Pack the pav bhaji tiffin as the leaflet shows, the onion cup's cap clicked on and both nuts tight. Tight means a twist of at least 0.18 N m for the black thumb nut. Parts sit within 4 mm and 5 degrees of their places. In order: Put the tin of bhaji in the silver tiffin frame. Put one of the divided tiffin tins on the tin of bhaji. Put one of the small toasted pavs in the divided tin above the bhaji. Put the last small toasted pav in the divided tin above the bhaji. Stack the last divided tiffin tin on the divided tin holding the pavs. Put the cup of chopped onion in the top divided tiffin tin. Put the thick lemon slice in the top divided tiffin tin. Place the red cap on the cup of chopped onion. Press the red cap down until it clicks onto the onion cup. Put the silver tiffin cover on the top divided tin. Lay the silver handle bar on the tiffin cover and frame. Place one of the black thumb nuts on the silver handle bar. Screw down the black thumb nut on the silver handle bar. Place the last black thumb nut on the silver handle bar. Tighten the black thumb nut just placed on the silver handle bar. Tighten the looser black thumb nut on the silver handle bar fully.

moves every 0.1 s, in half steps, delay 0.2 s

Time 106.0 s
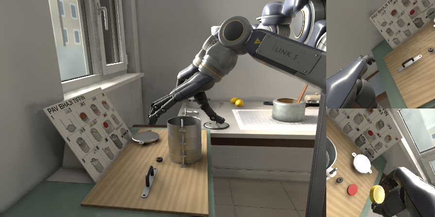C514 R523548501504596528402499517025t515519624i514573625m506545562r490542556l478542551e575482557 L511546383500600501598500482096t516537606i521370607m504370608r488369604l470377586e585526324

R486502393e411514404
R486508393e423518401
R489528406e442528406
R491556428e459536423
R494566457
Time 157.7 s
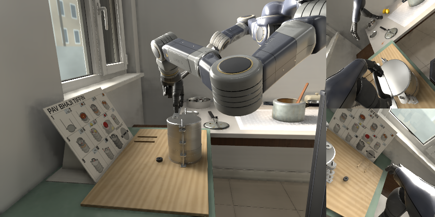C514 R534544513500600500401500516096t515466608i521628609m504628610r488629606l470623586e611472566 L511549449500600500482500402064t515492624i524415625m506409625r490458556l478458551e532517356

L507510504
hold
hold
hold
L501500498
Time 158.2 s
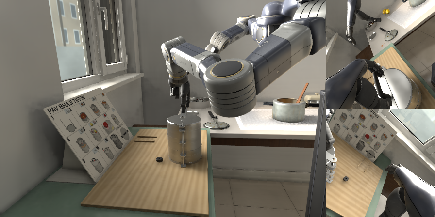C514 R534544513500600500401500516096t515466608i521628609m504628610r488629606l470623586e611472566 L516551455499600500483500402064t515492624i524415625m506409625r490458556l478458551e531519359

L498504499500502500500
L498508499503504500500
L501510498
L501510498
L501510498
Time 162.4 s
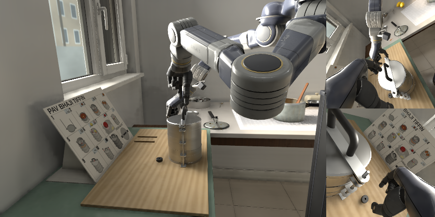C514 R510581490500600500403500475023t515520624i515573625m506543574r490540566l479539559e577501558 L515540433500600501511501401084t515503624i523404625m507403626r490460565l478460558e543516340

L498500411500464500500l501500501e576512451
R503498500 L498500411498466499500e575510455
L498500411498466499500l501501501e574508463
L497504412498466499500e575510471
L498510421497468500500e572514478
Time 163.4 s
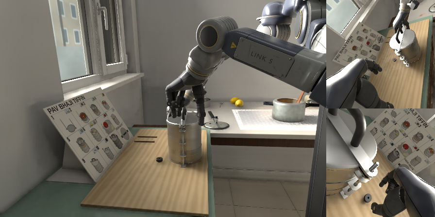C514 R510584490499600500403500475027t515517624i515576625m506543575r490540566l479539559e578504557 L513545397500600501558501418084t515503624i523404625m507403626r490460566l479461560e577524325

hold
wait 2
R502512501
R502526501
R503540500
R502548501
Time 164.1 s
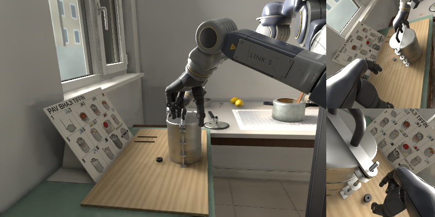C514 R510585490499600500403500475027t515517624i515576625m506543575r490540566l479539559e578504557 L513545397500600500558500418084t515503624i523404625m507403626r490460566l479461560e577524325

R502548501
R500540500
R503532500e498520490
R503524500
R503514500
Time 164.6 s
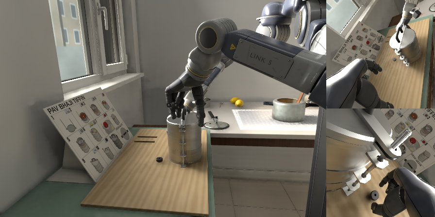C514 R510597491500600500403500475027t515517624i515576625m506543575r490540566l479539559e579514555 L513545397500600500558500418084t515503624i523404625m507403626r490460566l479461560e577524325

hold
hold
hold
Rt500505500i500495500
hold
Ri500495500
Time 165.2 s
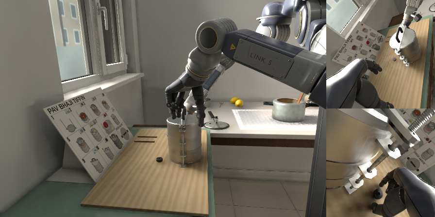C514 R510600491499600500403500475027t515518624i515576625m506543575r490540566l479539559e579515554 L513545397500600500558500418084t515503624i523404625m507403626r490460566l479461560e577524325

Rt500504500i500495500
Ri500495500
Rt500503500i500495500
Rt500504500i500495500
Rt500504500i500495500
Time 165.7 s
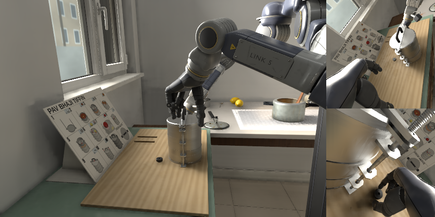C514 R510600490499600500403500475016t515524624i515568626m506543575r490540566l479539559e579515554 L513545397500600500558500418084t515503624i523404625m507403626r490460566l479461560e577524325

Rt500504500i500495500
Rt499500500i500498500
Rt500504499i500494498m500500499
Rt500509498i501490497m500500497r500500497l500500498
Rt501512497i501489496l501500497
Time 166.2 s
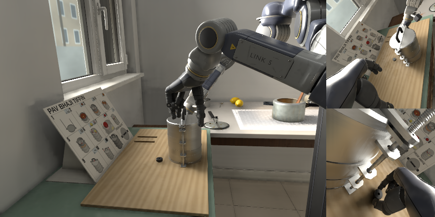C514 R510600490499600500403499475012t515527625i515565626m506543575r490540566l479539559e579515554 L513545397500600500558500418084t515503624i523404625m507403626r490460566l479461560e577524325

Rm500500497r500500497
Rt501513497i502489497m500500497r500500497l501501497
Rm500500497
Rt501512497m500500497r500500497l500500498
Rm500500497r500501497l500500498
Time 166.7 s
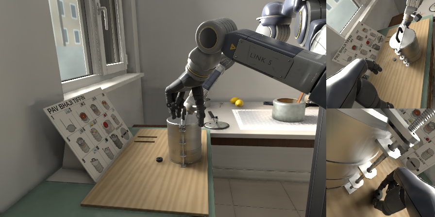C514 R510600491499600500403500475011t515528624i515563625m506544570r490540562l479540555e579515554 L513545397500600500558500418084t515503624i523404625m507403626r490460566l479461560e577524325

hold
Rm500500497r500501497l500501498
hold
R500498500m500500497r500501498
Rm500501498l500501499
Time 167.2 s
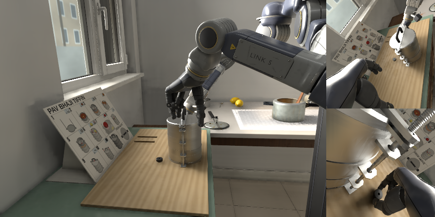C514 R510600490499600500403500475010t515528624i516563625m507544565r490541557l478541552e579515554 L513545397500600500558500418084t515503624i523404625m507403626r490460566l479461560e577524325

hold
R501500498m500501499r500502499
hold
R503496500
R503484500
R502468501
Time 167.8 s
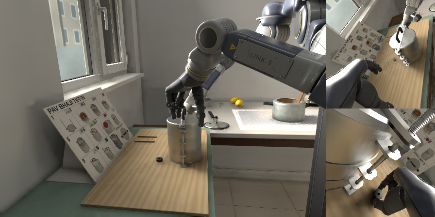C514 R510600490499600500403500475011t515528624i516563625m507545563r490543556l478542551e579515554 L513545397500600500558500418084t515503624i523404625m507403626r490460566l479461560e577524325

R502442501
R503418500e490438515
R503406500e489426514
R501402498e490420512
R501400498e496418512
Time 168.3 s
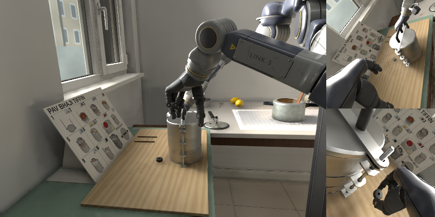C514 R510585490499600500403499476011t515528624i516563625m507545563r490543556l478542551e578503557 L513545397500600500558500418084t515503624i523404625m507403626r490460566l479461560e577524325

R503400500e498418506
R503402500e503420503
R505404494e504426498
R519418474e496442492
R531436453e486462489
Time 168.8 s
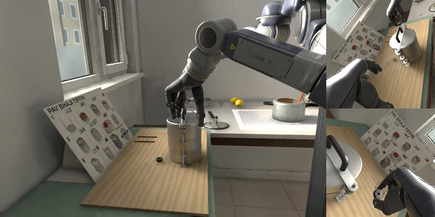C514 R510561490499600501403499475011t515528624i516563625m507545563r490543556l478542551e578485559 L513545397500600500558500418084t515503624i523404625m507403626r490460566l479461560e577524325

R539470436e467490481
R540502432e453512475
R528520453
R512526482
R505518497
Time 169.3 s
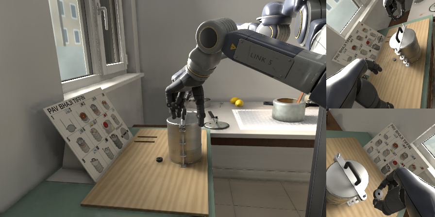C514 R518549476499600500403499475011t515528624i516563625m507545563r490543556l478542551e570479554 L513545397500600500558500418084t515503624i523404625m507403626r490460566l479461560e577524325

hold
hold
hold
hold
R502504501500500503500
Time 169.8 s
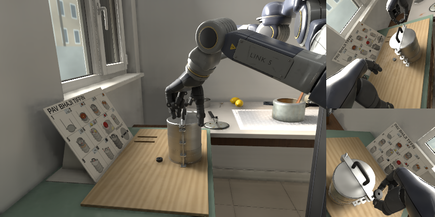C514 R519553475499600500403500475011t515528624i516563625m507545563r490543556l478542551e570481554 L513545397500600500558500418084t515503624i523404625m507403626r490460566l479461560e577524325

R502508504499500504500
R503510503
R502510501499500502500
R502512501
R502512501t502512497
R502510501
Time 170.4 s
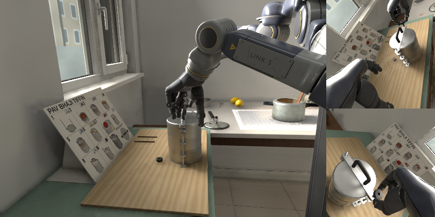C514 R519555475497600500403498475011t515528624i516563625m507545563r490543556l478542551e570484555 L513545397500600500558500418084t515503624i523404625m507403626r490460566l479461560e577524325

R502510501
R503510500
R503510500
hold
hold
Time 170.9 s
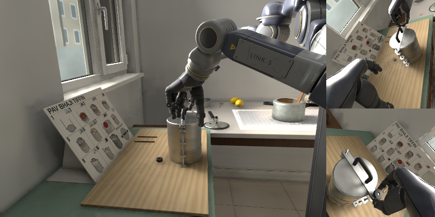C514 R519558475497600500403497475011t516528624i516563625m507545563r490543556l478542551e570487555 L513545397500600500558500418084t515503624i523404625m507403626r490460566l479461560e577524325

Rt501512497
Rt500501499i500499499m500500502r500500501l500500501
Rt500495500i500505500r500499502l500499502
Rt496496500i503504500m500500503r500499503
Rt491499500i509501500l501499502
Rt486504500i513496500m500500502r500500502l501500502
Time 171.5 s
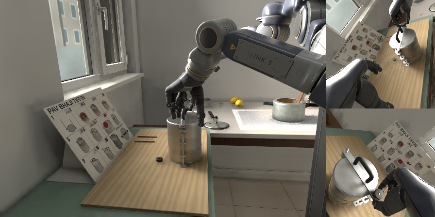C514 R519559475497600500403497475016t515525624i516567625m507545565r490542558l478541553e570488555 L513545397500600500558500418084t515503624i523404625m507403626r490460566l479461560e577524325

Rt487507500i513493500m500500502
Rt493508500i506493500r500500501
Rt502510500i499491499m500500502r500500501l500500501
Rt509512499i494488497
Rt510512498i493488496
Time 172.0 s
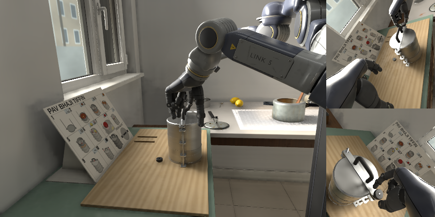C514 R519559475497600500403497475004t500533624i530558625m507545568r490542560l479541555e570488555 L513545397500600500558500418084t515503624i523404625m507403626r490460566l479461560e577524325

Rt511507499i494491497
Ri494491497r500500501l500500501
Rt512507498i494491496
Rt512509498i493491496
Rt512510497i493491495m500500501
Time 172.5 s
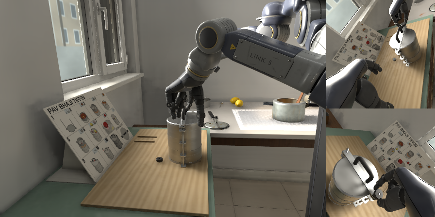C514 R519559475497600500403497475005t504531625i527559626m507545569r490542561l478541556e570488555 L513545397500600500558500418084t515503624i523404625m507403626r490460566l479461560e577524325

Rt512511497i494490496
Rt511512496i495489496
Rt510513496
hold
Rt502498500i498502500
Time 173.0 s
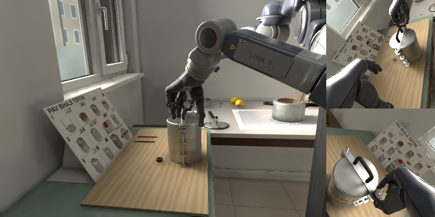C514 R519559475497600500403497475011t515528625i517563626m507545570r490542561l478541556e570488555 L513545397500600500558500418084t515503624i523404625m507403626r490460566l479461560e577524325

Rt501496500i498505500
Rt499496500i500505500
Rt493498500i506502500
Rt487502500i513498500
Rt485506500i515494500
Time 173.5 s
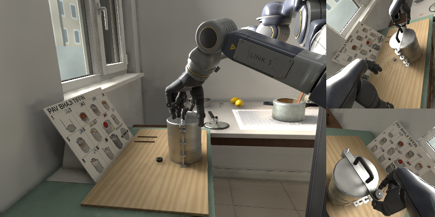C514 R519559475497600500403497475017t516524625i515567626m507545570r490542561l478541556e570488555 L513545397500600500558500418084t515503624i523404625m507403626r490460566l479461560e577524325

Rt489508499i510492499
Rt498510500i502491499
Rt506512499i495488498
Rt510512499i493487497
Rt511508499i494491497
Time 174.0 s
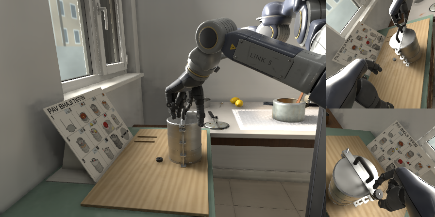C514 R519559475497600500403497475002t501534625i530557625m507545570r490542561l478541556e570488555 L513545397500600500558500418084t515503624i523404625m507403626r490460566l479461560e577524325

Rt511507499
Rt512507498i494492496
Rt512508498i493491496
Rt512509497i493491495
Rt512511497i493490496
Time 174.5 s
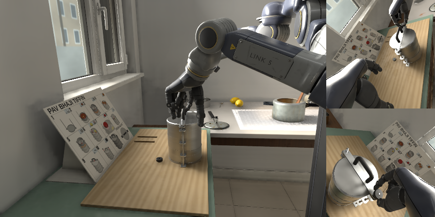C514 R519559475497600500403497475006t506531625i526559626m507545570r490542561l478541556e570488555 L513545397500600500558500418084t515503624i523404625m507403626r490460566l479461560e577524325

Rt511512496i494489496
Rt510513496
Rt508514496i498488496
Rt503499500i498501500
Rt502496500i498504500
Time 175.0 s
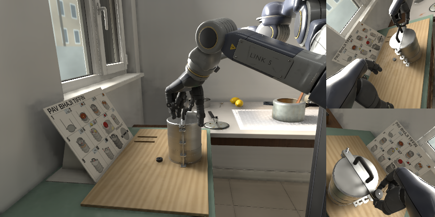C514 R519559475497600500403497475011t515528625i516563626m507545570r490542561l478541556e570488555 L513545397500600500558500418084t515503624i523404625m507403626r490460566l479461560e577524325

Ri499505500
Rt497497500i504503500
Rt489501500i510500500
Rt484505500i515495500
Rt486508499i513493499
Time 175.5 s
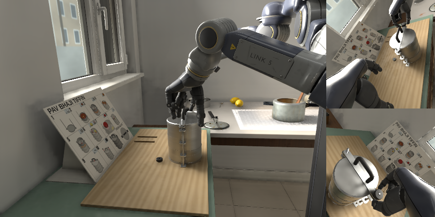C514 R519559475497600500403497475017t513524625i520567626m507545570r490542561l478541556e570488555 L513545397500600500558500418084t515503624i523404625m507403626r490460566l479461560e577524325

Rt494509499i505492499
Rt503511499i497490498
Rt509512499i493487497
Rt511508500
Ri495491497
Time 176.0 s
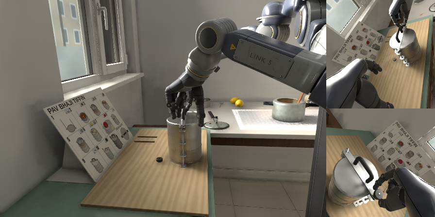C514 R519559475497600500403497475002t501534624i529557625m507545570r490542561l478541556e570488555 L513545397500600500558500418084t515503624i523404625m507403626r490460566l479461560e577524325

Rt511507499i494492497
Rt511508498i493492496
Rt512509497i493491496
Rt512510497i493490496
Rt512511497i494489496
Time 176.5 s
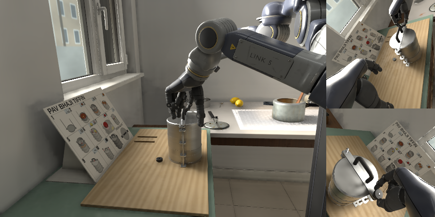C514 R519559475497600500403497475006t505531625i525560626m507545570r490542561l478541556e570487555 L513545397500600500558500418084t515503624i523404625m507403626r490460566l479461560e577524325

Rt511512496i495489496
Rt510514496
Rt505500499i498501499
Rt503498500i499503500
Rt502496500i499505500
